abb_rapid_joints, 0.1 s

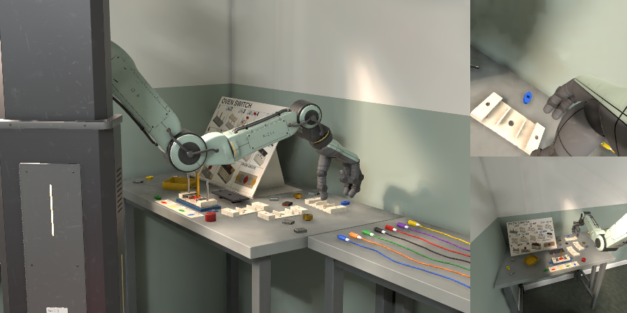R joints 66 32 77 5 -73 -8, 397 -625 57, 0 0 -100, 53 -85 0, 65, tips 20 14 149, 31 98 150, 8 98 150, -13 49 80. Torso joints 622. Base. Camera -1642 -491 545, 98 7 -19, 7 -100 0
MoveAbsJ [66.1,31.8,77.3,5.4,-72.6,-8.3], vmax, fine, tool0;
g_MoveTo 65.3;
Set_thumb [19.6,13.9,149.1];
Set_index [30.8,98.3,150.2];
Set_middle [8.2,98.3,149.9];
Set_ring [-13.3,48.9,79.5];
Set_torso [622.4];
Set_base [0.0,0.0,0.0];

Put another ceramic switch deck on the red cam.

MoveAbsJ [65.9,31.6,77.6,4.9,-72.5,-7.7], vmax, fine, tool0;
g_MoveTo 65.8;
Set_thumb [19.5,14.2,149.0];
Set_index [31.0,98.7,150.2];
Set_middle [8.2,98.7,150.1];
Set_ring [-13.3,48.5,80.0];
